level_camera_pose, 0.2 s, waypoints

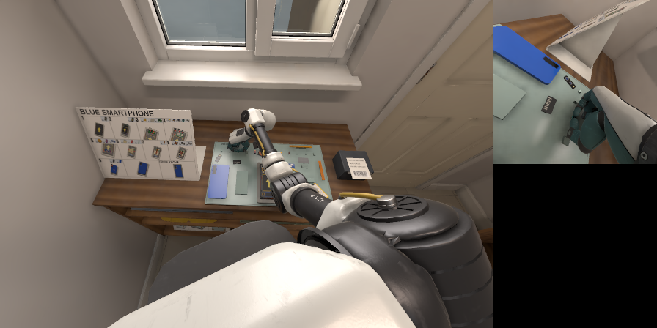R -36 690 504, -1 100 0, -100 -1 9, 0, tips 18 35 106, 19 54 108, 7 44 70, -10 40 62, -21 39 56. Base. Camera 708, 1 85 53, 100 -1 0
R491672376499600500400499509000t500500500i500500500m500500500r500500500l500500500 B500500500

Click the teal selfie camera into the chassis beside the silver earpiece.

R491670376499600500400499509000t500503499i500498499m500500497r500501498l500501498
